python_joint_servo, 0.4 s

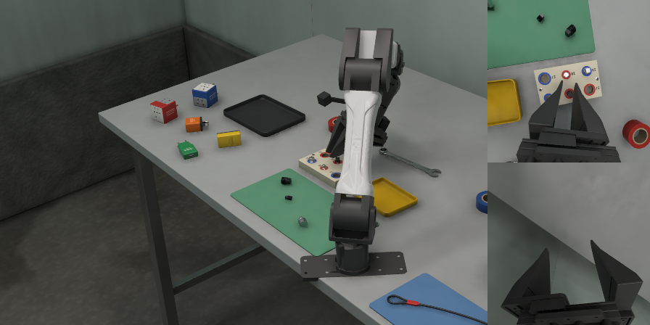R joints 0 29 71 84 89 3, 398 -296 114, -7 2 -100, 5 100 2, 75. L joints 14 35 84 77 115 -56, 409 320 58, -14 47 -87, 96 28 0, 21. Camera -1198 371 964, 86 8 -50, 4 -100 -9
right.servo_j([-0.003, 0.499, 1.240, 1.469, 1.552, 0.045])
right.gripper.move(0.075)
left.servo_j([0.250, 0.616, 1.458, 1.349, 2.011, -0.970])
left.gripper.move(0.021)

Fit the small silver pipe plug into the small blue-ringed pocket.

left.servo_j([0.150, 0.735, 1.295, 1.499, 1.926, -0.710])
